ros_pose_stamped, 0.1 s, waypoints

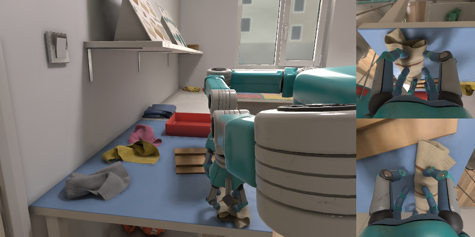R 371 -36 37, 0 1 -100, -67 74 0, 43, tips 0 -28 123, 28 0 123, 0 28 123, -29 0 123. L 358 103 37, -2 -34 -94, 74 63 -24, 44, tips 0 28 123, 29 0 123, 0 -29 123, -28 0 123. Base. Camera 405 646 371, 12 -96 -24, -99 -13 0
right_pose: {position: {x: 0.3712, y: -0.0359, z: 0.0366}, orientation: {x: -0.357, y: 0.934, z: 0.003, w: 0.003}}
right_gripper: {position: 0.0433}
right_thumb: {thumb_x: 0.0000, thumb_y: -0.0285, thumb_z: 0.1230}
right_index: {index_x: 0.0283, index_y: 0.0000, index_z: 0.1235}
right_middle: {middle_x: 0.0000, middle_y: 0.0282, middle_z: 0.1232}
right_ring: {ring_x: -0.0288, ring_y: 0.0000, ring_z: 0.1232}
left_pose: {position: {x: 0.3575, y: 0.1032, z: 0.0370}, orientation: {x: 0.400, y: 0.900, z: -0.162, w: 0.059}}
left_gripper: {position: 0.0437}
left_thumb: {thumb_x: 0.0000, thumb_y: 0.0284, thumb_z: 0.1228}
left_index: {index_x: 0.0288, index_y: 0.0000, index_z: 0.1231}
left_middle: {middle_x: 0.0000, middle_y: -0.0288, middle_z: 0.1234}
left_ring: {ring_x: -0.0281, ring_y: 0.0000, ring_z: 0.1232}
base: {forward: 0.0000, left: 0.0000, turn_left: 0.000}

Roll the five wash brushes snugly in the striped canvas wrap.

right_pose: {position: {x: 0.3704, y: -0.0359, z: 0.0370}, orientation: {x: -0.357, y: 0.934, z: 0.003, w: 0.003}}
right_gripper: {position: 0.0432}
right_thumb: {thumb_x: 0.0000, thumb_y: -0.0282, thumb_z: 0.1237}
right_index: {index_x: 0.0284, index_y: 0.0000, index_z: 0.1235}
right_middle: {middle_x: 0.0000, middle_y: 0.0283, middle_z: 0.1232}
right_ring: {ring_x: -0.0292, ring_y: 0.0000, ring_z: 0.1235}
left_pose: {position: {x: 0.3581, y: 0.0971, z: 0.0369}, orientation: {x: 0.401, y: 0.900, z: -0.159, w: 0.060}}
left_gripper: {position: 0.0446}
left_thumb: {thumb_x: 0.0000, thumb_y: 0.0286, thumb_z: 0.1237}
left_index: {index_x: 0.0290, index_y: 0.0000, index_z: 0.1235}
left_middle: {middle_x: 0.0000, middle_y: -0.0287, middle_z: 0.1234}
left_ring: {ring_x: -0.0284, ring_y: 0.0000, ring_z: 0.1233}
base: {forward: 0.0001, left: 0.0000, turn_left: 0.000}
